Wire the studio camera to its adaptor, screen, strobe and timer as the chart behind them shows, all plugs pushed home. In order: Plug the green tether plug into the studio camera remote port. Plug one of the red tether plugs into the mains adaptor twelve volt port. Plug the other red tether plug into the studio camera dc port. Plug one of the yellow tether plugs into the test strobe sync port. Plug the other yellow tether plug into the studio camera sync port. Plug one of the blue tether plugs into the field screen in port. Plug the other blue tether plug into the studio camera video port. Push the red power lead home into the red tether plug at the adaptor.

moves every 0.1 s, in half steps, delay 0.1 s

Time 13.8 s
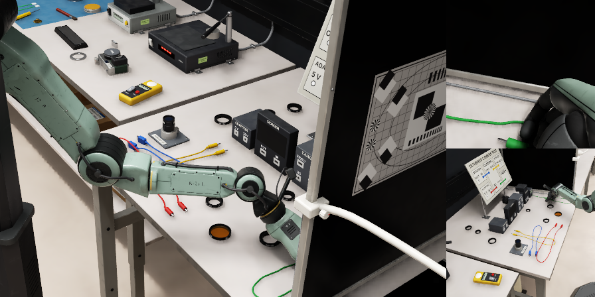C533 R571776550542587527554500416009t523536629i523577630m508552590r487548580e441718562

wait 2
R498502501t499503500i500496500
Rt499504500i500495500
hold
Ri501495500
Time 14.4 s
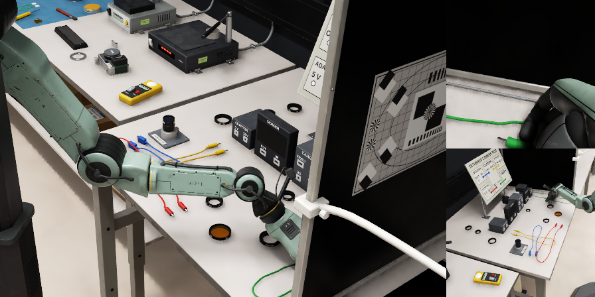C533 R570776551542587527554500416005t523539629i524574631m508552590r487548580e441718562

Ri501495500
Rt500501500i501495500
Rt499503500i500495500
Rt500499500i500499500
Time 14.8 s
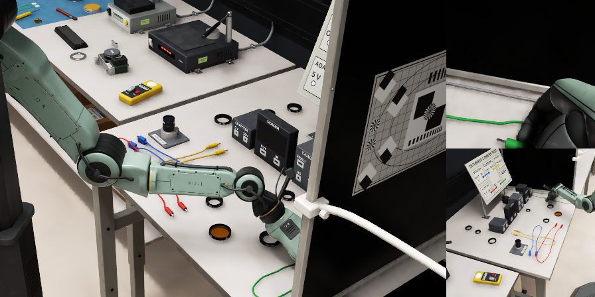C533 R570776551542587527554500416001t523540628i525568631m508552590r487548580e441718562

Rt500503499i500497498m500500498r500500498
Rt500506497i501494496m500499496r500500496
Rt501508496i502493495
Rm500500496r500500496
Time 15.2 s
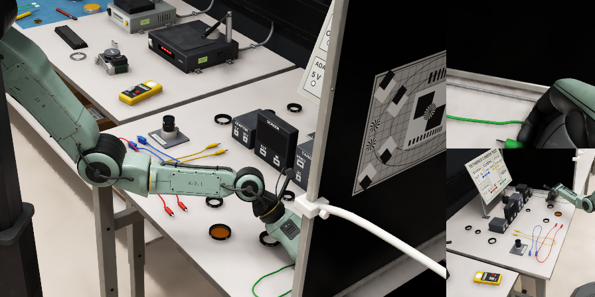C533 R570776551542587527554500416000t523541628i525566630m508552588r487548578e441718562

Rt500509497i501492497m500500496r500500497
Rt500506498i500495498m500500496r500500497
Rt500503499i500497499m500500496r500501497
Rt500504498i501496498m500500496r500501497
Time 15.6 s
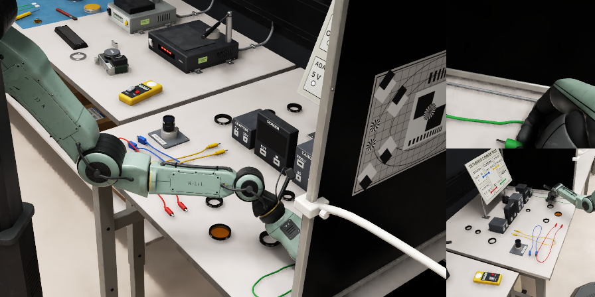C533 R570776551542587527554500416000t523542628i525566630m508552582r487548573e441718562

Rt500505498i501495498m500500496r500501497
R500498500t501507497i501494497m500501497r500501497
R500490500t501508497i501493497m500501498
R501474502501500498500t501507497i501494497m500501498r500501498
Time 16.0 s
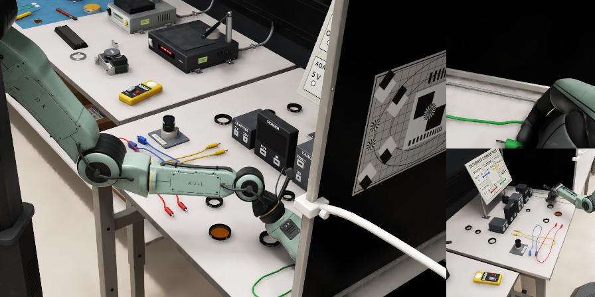C533 R570776551542587527554500416000t522542628i525566630m508552578r487550570e441718562

R499454504502500493500t500504498i500496498m500501498r500501498
R495434510507500488500t500503499i501497499m500501499r500501499
R493418519510498484500i501496498
R491418534510498484500t501505498
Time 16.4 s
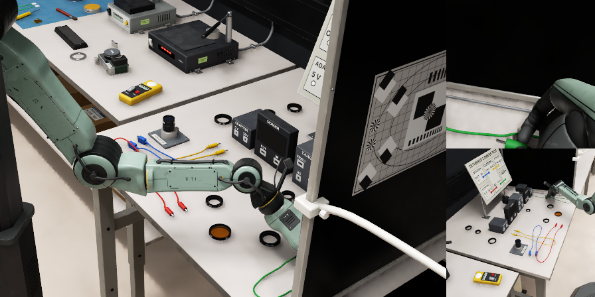C533 R570766552546584529554500416000t522542628i525566631m508554576r486551567e438720562

R485428553511498486500t501506497i501495497
R478446571509498487500t501507497i501494497
R473468583505498490500t501508496i501493496
R468488593i501492496
